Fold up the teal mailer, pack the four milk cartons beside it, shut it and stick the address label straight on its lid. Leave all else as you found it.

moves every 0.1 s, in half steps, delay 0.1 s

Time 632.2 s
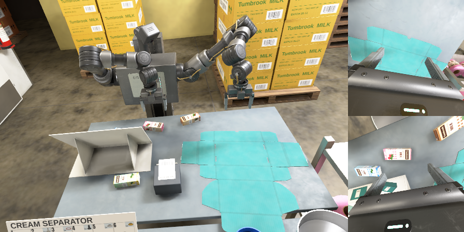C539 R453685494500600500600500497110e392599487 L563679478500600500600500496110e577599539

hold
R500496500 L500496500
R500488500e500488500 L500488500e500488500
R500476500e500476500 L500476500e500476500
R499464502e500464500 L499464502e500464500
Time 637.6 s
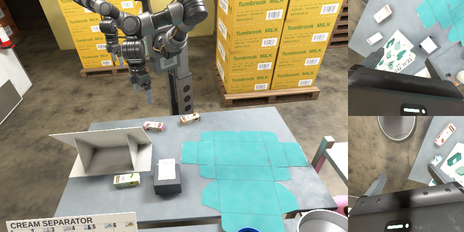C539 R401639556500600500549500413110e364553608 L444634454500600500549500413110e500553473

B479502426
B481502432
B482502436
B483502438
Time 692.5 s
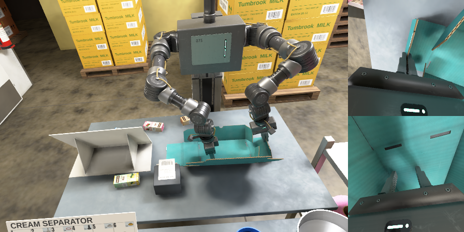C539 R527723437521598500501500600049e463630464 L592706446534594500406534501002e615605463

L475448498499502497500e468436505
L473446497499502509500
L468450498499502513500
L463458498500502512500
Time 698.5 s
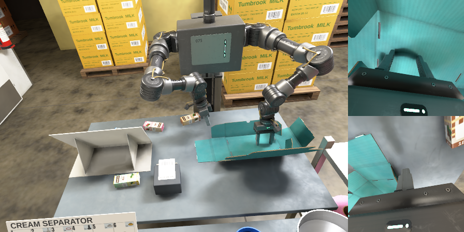C539 R528713487527595484498518598000e461631464 L596724453500598483400500497058e644618472

R514510504
hold
R502502497500500500500
hold
hold
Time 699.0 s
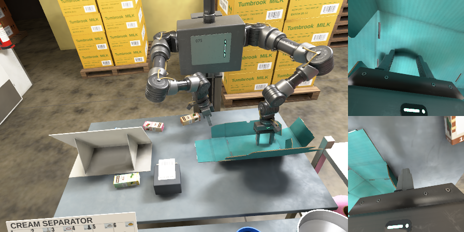C539 R530714488526595482498519598000e465632464 L596724453500598483400500497058e644618472

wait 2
R502504494
hold
R502502494
hold
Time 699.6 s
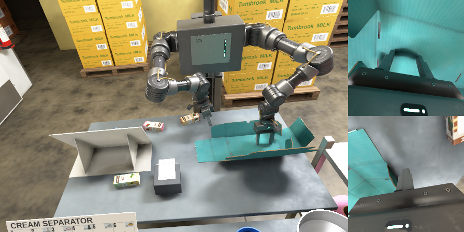C539 R530715487526595482498519598000e465632464 L596724453500598483400500497058e644618472

hold
R512524467493498500500e496516502
R520542437488496500500e487532508
R517528423e475518505
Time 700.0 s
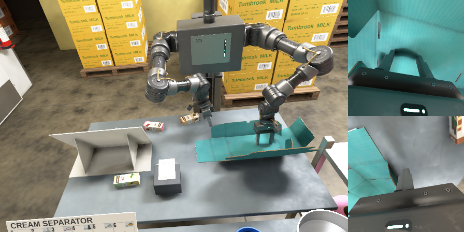C539 R532718483527594479497523597000e464636465 L596724453500598482400500497058e644618472

R512502422503498499500
R521480430512498500500
R536470440518500502500
R554470454519500500500
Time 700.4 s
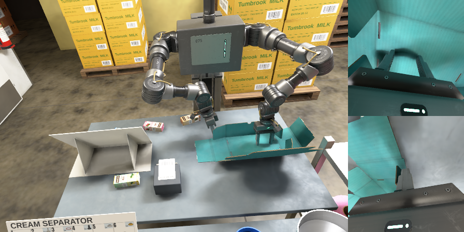C539 R535717468527595483495519598000e462632464 L596724453501598483400500497058e644618472

R564476463519500500500
R572486480519500500500
R577496495519500500500
R576508516512500500500
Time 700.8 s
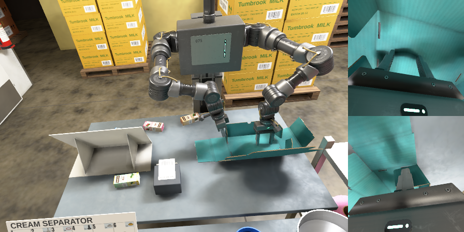C539 R549712463526596497495505600000e475630464 L596724453501598483400500497058e644618472

R564516527504502500500e562510507
R539514521503502499500e537506505
R508506505
R457498493501500498500
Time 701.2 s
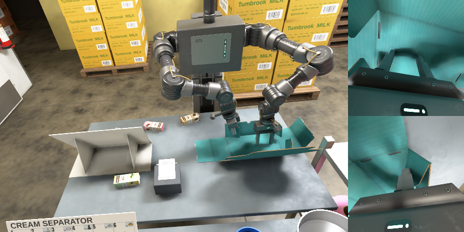C539 R560714467526597501496500600000e483631465 L596724453500598483400500497058e644618472

R415494488500500496500
R396500485501500491500
R394508479500500488500
R411514461501500487500
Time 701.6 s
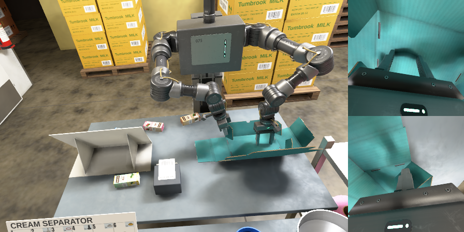C539 R539714465531595501496501600000e459633465 L596724453500598483400500497058e644618472

R430516435503498485500e406510520
R452516412503498485500e437504516
R468516398501500487500e470506509
R479516393501502487500e492510505
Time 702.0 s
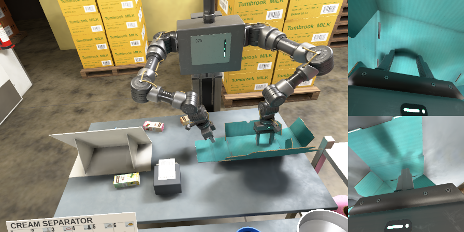C539 R528716451540591502495500600000e445634468 L596724453500598483400500497058e644618472

R484516392500500488500e513504499
R492514387500500493500e546498487
R504512391e576496482
R521512402e596498484
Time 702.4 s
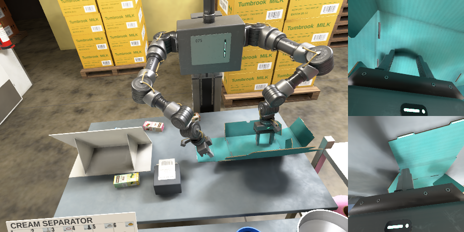C539 R525719425547588503495500600000e454635466 L596724453501598483400500497058e644618472

R538510427e603500488
R551508466496502500500
R553506503493502500500
R532504535487500501500
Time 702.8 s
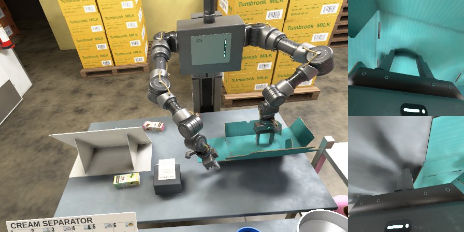C539 R533720417547588501496502600000e467635465 L596724453500598483400500497058e644618472

R519500555480498501500
R521492564473500501500
R531480558470500502500
R541472548475500503500
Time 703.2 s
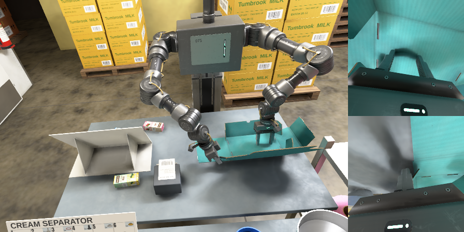C539 R536717428546587484495521598000e453636467 L596723453500598483400500498058e645618472

R546472539482502505500
R555476529490502505500e538480489
R562482521492502505500
R567492510494502506500
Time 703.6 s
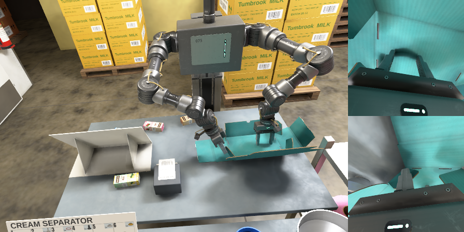C539 R545712435544587475496530595000e459633465 L596724453500598483400500498058e644618472

R565504499497502505500
R563514484498502506500
R557520475
R536516481498500503500
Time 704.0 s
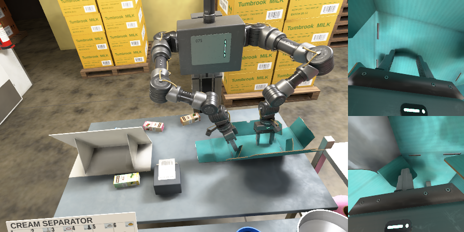C539 R560713434539588472496532595000e475634464 L596724453500598483400500498058e644618472

R504506493499500502500
R455492511503500502500
R412484526510502507500e425474494
R395484541516502515500e429462495
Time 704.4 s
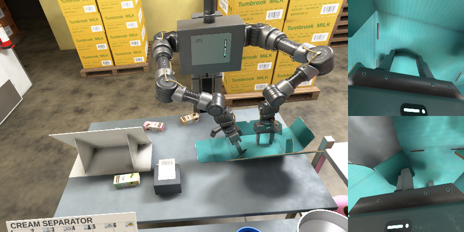C539 R555712435538589473495531595000e469632464 L596724453500598483400500498058e644618472

R394488550520496525519e450456496
R412494543513472528500
R434498529504448527537
R450502518499436523500
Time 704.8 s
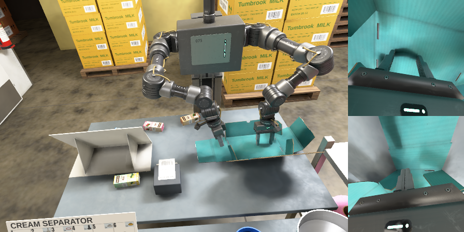C539 R535710445525596485479521596014e460624463 L596724453500598483400500498058e644618472

R459502512497432519533
R466504509495430518500
R467506507496432517520
R470510506497432515500e507474497
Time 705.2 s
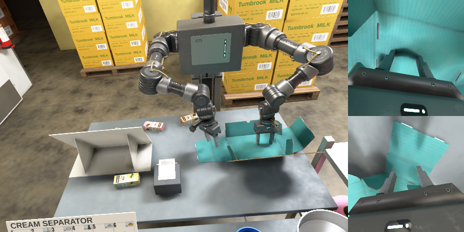C539 R526710448517598492433517572060e459619463 L596724453500598483400500498058e644618472

R471512505497432515518
R473516501499432513500
R474520500500432512516
R477528499501438510500
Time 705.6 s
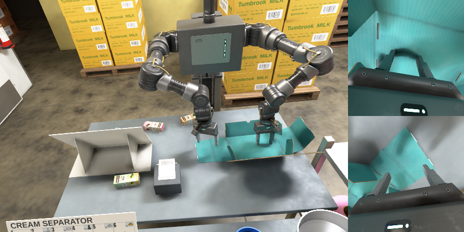C539 R520712449509600497405510530092e461615463 L596724453500598483400500498058e644618472

R483532501502448508500
R490524501503464507500
R496514500501480503500
R498508496
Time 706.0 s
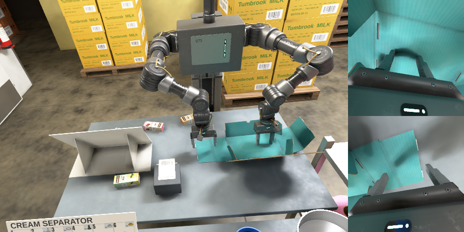C539 R516717450504600500400504497099e463616463 L596724453500598483400500498058e644618472

hold
R500502496502500501500
hold
hold
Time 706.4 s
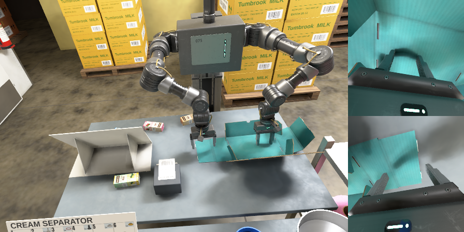C539 R516718450504600500400504495099e463616463 L596724453500598483400500498058e644618472

R505516496500500500500
R508528495
R508534495
R508532495
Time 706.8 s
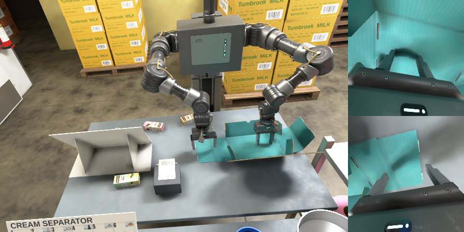C539 R517721450504600500400504495099e465620463 L596724453500598483400500498058e644618472

R505522496
R504508498500498500500
R511504498
R520504499
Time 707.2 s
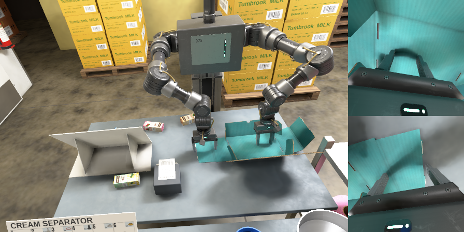C539 R518724450503600500400503495100e467621463 L596724453500598483400500498058e644618472

R518504498
R511502498
R509494497
R511484498e497480501
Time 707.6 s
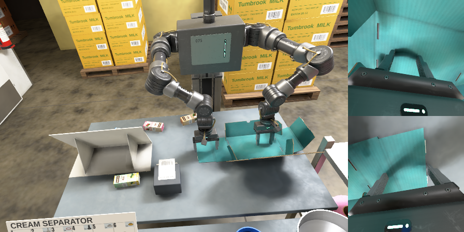C539 R519724450503600500400503495101e468621463 L596724453500598483400500498058e644618472

R511474498
R516466498
R523460498
R527458499
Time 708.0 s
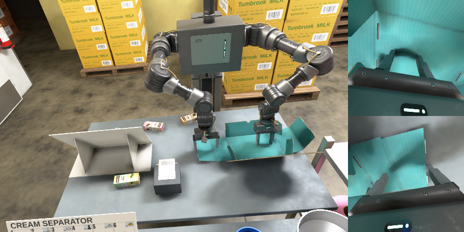C539 R520718450503600500400503495102e468616462 L596724453500598483400500498058e645618472

R534460498
R539466499
R546476499
R548486500500500496477
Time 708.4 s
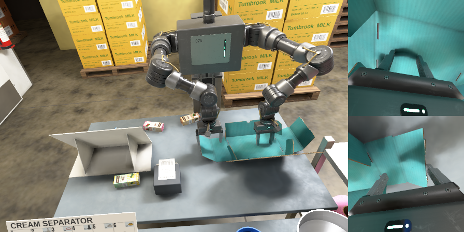C539 R525710450502600500400502495102e473611463 L596724453500598483400500498058e644618472

R540498500
R527512499502498494460
R520522499503498492468
R516530498502498489461
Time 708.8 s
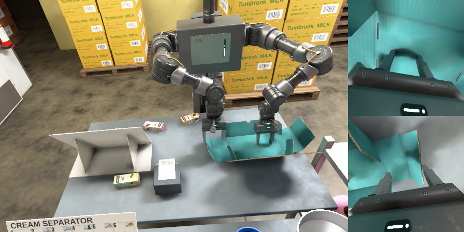C539 R529706451500600500400500495065e478609463 L596723453501598482400500498058e644619472

R500522493
R492504495499500494470
R489500498
R492500497500500500478
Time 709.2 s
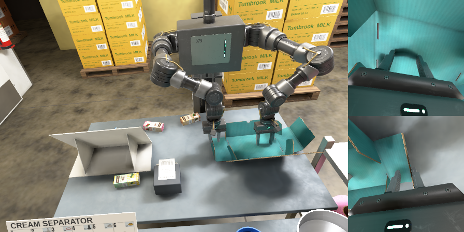C539 R529709450504600500400504495015e474611463 L596724453500598483400500498058e645618472

R493500496502500504500
R499498494501500510500
R512500496500500519500
R517502496500500526500
